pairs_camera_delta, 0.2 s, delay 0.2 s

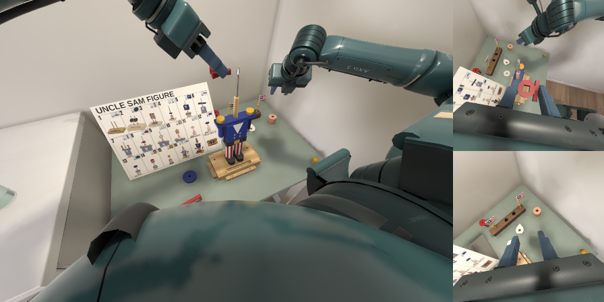R 190 -215 541, 6 7 100, 100 7 -6, 38. L -20 -179 317, 58 24 78, 45 70 -55, 40. Base. Head -29 52. Camera 574, 0 -62 -78

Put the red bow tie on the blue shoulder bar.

R: position x=+0 y=+0 z=+0 | L: position x=+14 y=-32 z=+26 rotation rx=+0.1 ry=+1.3 rz=+1.8 grip=-39 | base forward=+0 left=+0 turn_left=+0.0
